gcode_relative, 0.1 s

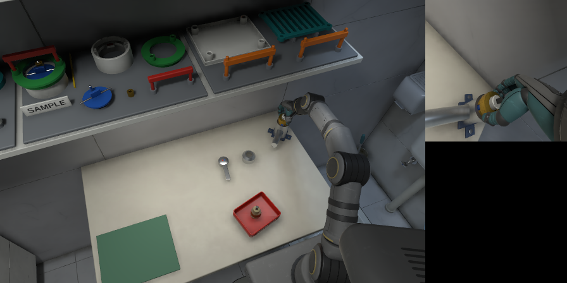R 629 -179 111, -2 0 -100, 100 -1 -2, 39, tips 11 12 104, 18 64 105, 3 64 105. Base. Camera -10 374 1053, 54 -21 -81, -34 -94 1

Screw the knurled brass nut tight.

G91 G1 X0.0 Y0.0 Z0.0 A0.0 B-0.1 C-11.0 S24.0
